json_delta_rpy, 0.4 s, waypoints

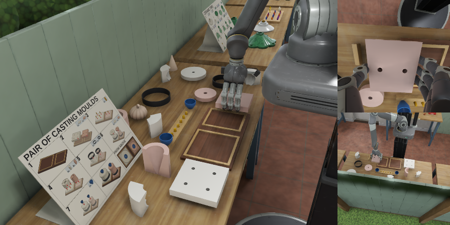R 372 -287 894, 0 0 -100, -11 99 0, 118, tips 0 -75 176, 30 67 178, 0 67 178, -30 67 178. Base. Camera 2 896 1619, 44 -72 -54, -87 -49 -7

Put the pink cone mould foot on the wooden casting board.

{"arm": {"position": {"x": 6.5, "y": 88.9, "z": -8.8}, "rotation": {"roll": 0.2, "pitch": 0.1, "yaw": 0.1}, "grip": 0.68, "thumb": {"thumb_x": 0.0, "thumb_y": 20.9, "thumb_z": 1.8}, "index": {"index_x": 0.0, "index_y": -12.7, "index_z": 0.2}, "middle": {"middle_x": 0.0, "middle_y": -12.7, "middle_z": 0.2}, "ring": {"ring_x": 0.0, "ring_y": -12.7, "ring_z": 0.2}}}
